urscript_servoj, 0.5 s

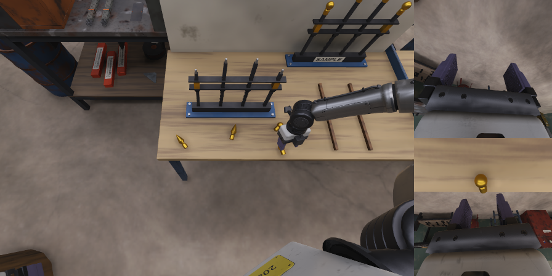R joints 71 76 -123 108 78 -52 -128, 275 -442 81, -23 7 -97, -29 -96 0, 51. L joints -23 60 18 126 63 -100 23, 304 461 238, 0 0 -100, 0 -100 0, 94. Torso joints 470. Base. Head -30 69. Camera 209 -28 814, 32 -18 -93, -50 -87 0
servoj([1.2358, 1.3178, -2.1537, 1.8869, 1.3679, -0.8989, -2.2321]) # right
rq_move(118) # right
servoj([-0.4056, 1.0387, 0.3121, 2.2054, 1.0925, -1.7418, 0.4023]) # left
rq_move(0) # left
set_torso([0.470])
set_base([0.000, 0.000, 0.0000])
set_head([-0.5226, 1.1958])

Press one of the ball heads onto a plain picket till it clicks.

servoj([1.1119, 1.1974, -2.1586, 1.7345, 1.3726, -0.7696, -2.2454]) # right
rq_move(226) # right
set_base([0.000, 0.000, -0.0003])
